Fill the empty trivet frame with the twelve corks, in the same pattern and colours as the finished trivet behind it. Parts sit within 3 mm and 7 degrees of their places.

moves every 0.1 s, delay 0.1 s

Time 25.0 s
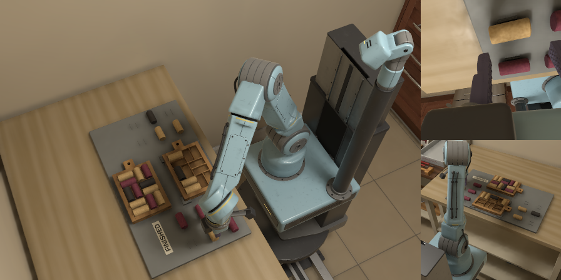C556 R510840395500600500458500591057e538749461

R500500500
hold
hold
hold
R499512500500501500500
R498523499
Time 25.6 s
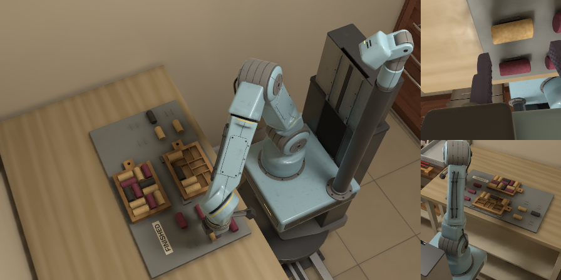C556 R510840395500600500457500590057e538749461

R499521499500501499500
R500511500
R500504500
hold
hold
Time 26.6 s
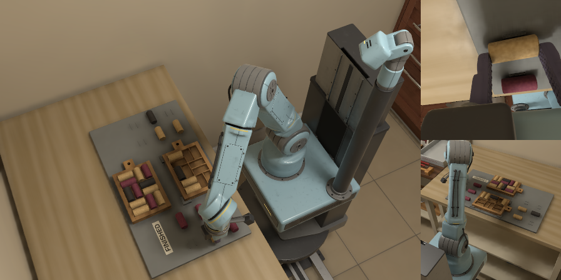C556 R509849395500600500458500591047e534752458

R500488500500500500490
R500477502500500500490
R500473515
R499476529
R498482542
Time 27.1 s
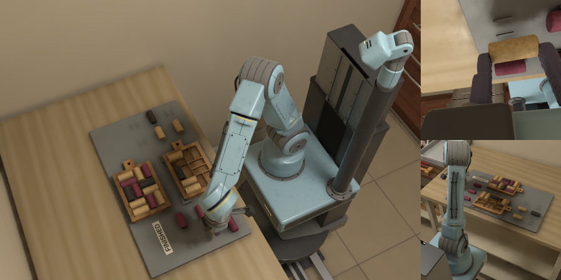C556 R509839399500600500458500591047e538749462

R497489548
R498494552
R498498553
R498504553501501500500
R498508551
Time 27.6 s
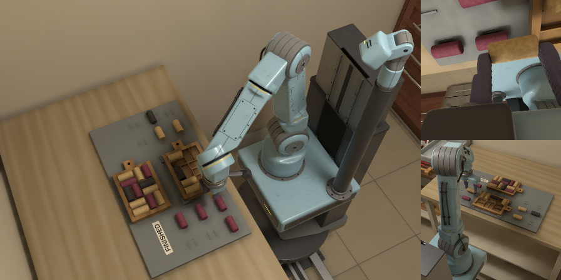C556 R508835426500600500458500591047e555743476

R498509538
R499509525
R499506512
R500502503
R500501500
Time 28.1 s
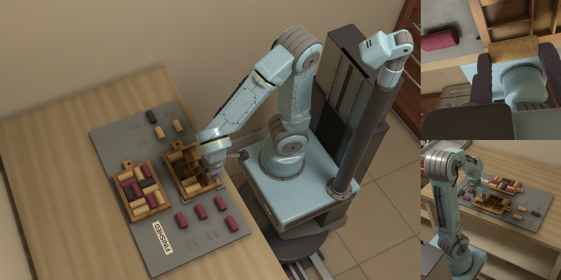C556 R507839441500600500459500591047e563741480

hold
R500501500
R500508500500499500500
R501516501
R500517500
R501514500
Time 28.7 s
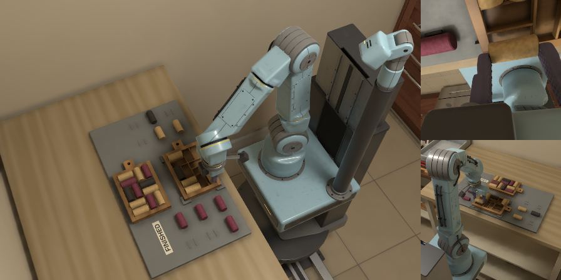C556 R508843441500600500458500591047e560742479

R500508500
hold
hold
R500500500499499500510
hold
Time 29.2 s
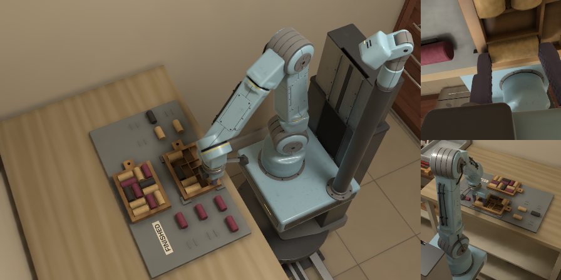C556 R508846441500600500458500591047e557742479

R500501500500500500500
hold
hold
R500500500
R500498500
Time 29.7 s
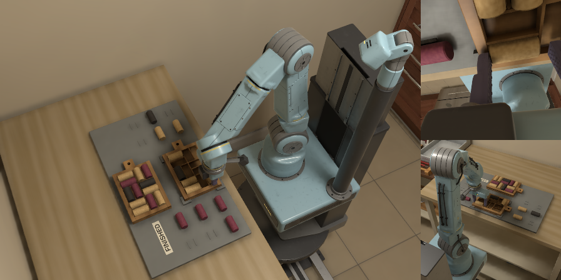C556 R508847441500600500457500591057e557742479

R500492499
R502485496
R506481485
R511481473
R516489462
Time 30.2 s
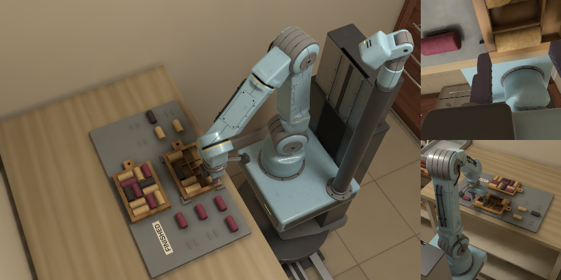C556 R509841438500600500458500591057e561742479

R518498457500499500500
R515505464
R510508477
R504506489
R501503496
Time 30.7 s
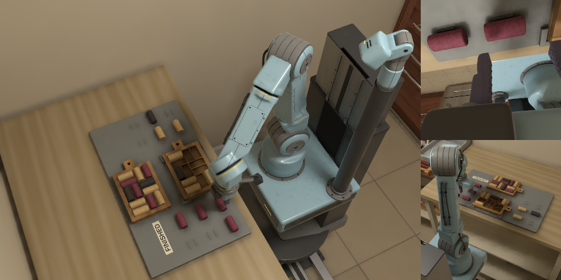C556 R517840420500600500457500590057e556743475

hold
hold
R498512499
R497523498500501500500
R498521498
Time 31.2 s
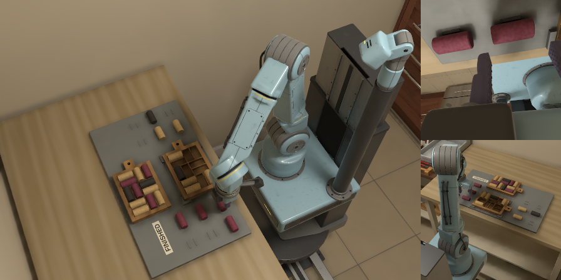C556 R517842419500600500457500590057e554743473

R500511500e489502498
hold
hold
hold
R500500500500500500460
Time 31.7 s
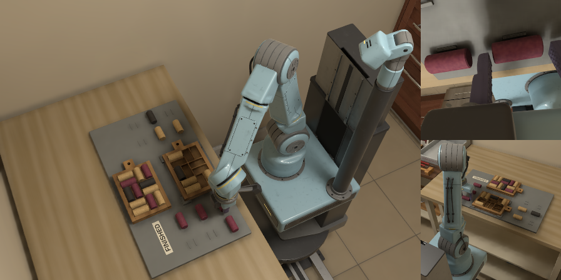C556 R516849418500600500458500591057e548744472

R500500500500500500460
R500500500500500500460
hold
hold
R500500500500500500460
R500500500500500500490
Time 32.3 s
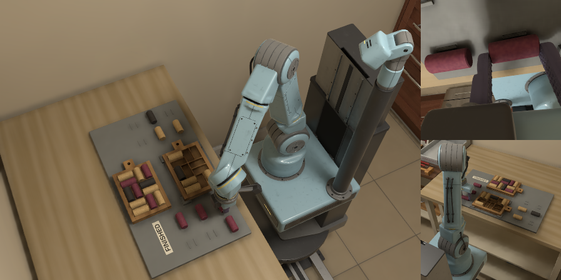C556 R516849418500600500458500591047e548744472

R500501500500500500490
R500494500500500500490
R500482500
R495474506
R487474518500501500500
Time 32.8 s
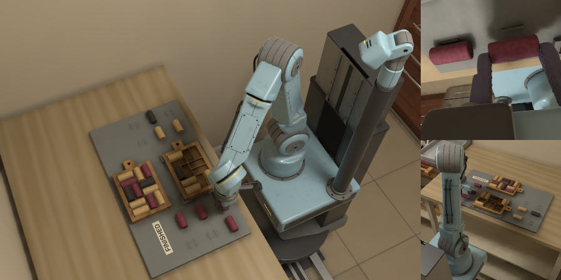C556 R516844419500600500457500590047e551744473

R478481530
R472490538
R472500536
R480507527
R489507515
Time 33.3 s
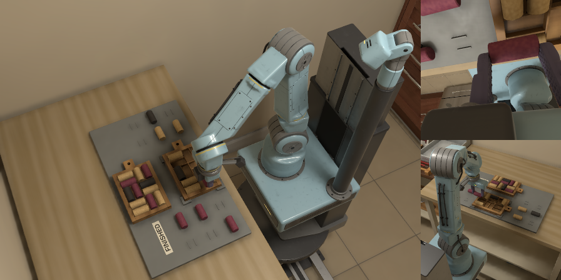C556 R503837436500600500458500591047e558742478

R496504506
hold
hold
hold
R501509501
R501517502
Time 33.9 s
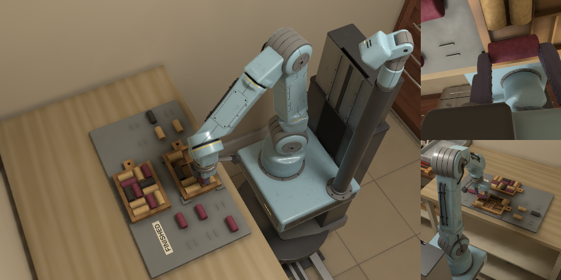C556 R502839438500600500458500591047e556742479

R500517501
R500514500
R500508499
hold
hold
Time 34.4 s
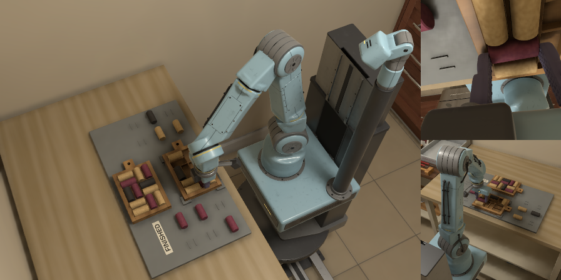C556 R502847439500600500459500591047e551743478

hold
R500500500500499500510
hold
hold
hold
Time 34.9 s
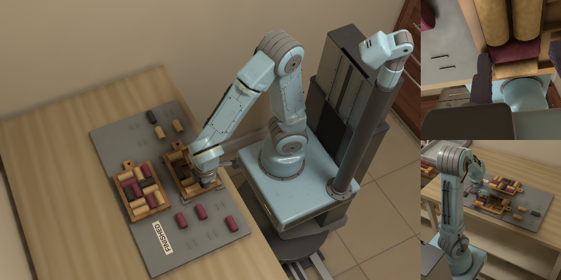C556 R502847439500600500458500591057e551743478

R500499500
R500492500
R500485496
R501481482
R500481467
R499488454
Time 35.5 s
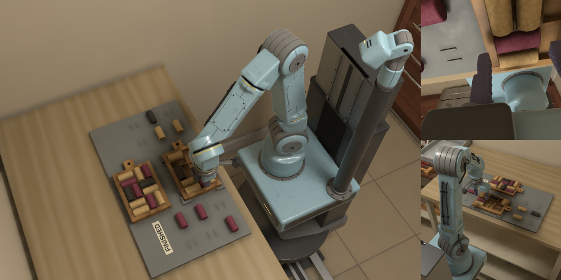C556 R502841435500600500458500591057e554743478

R500497449
R500505457500499500500
R501509473
R500507487
hold
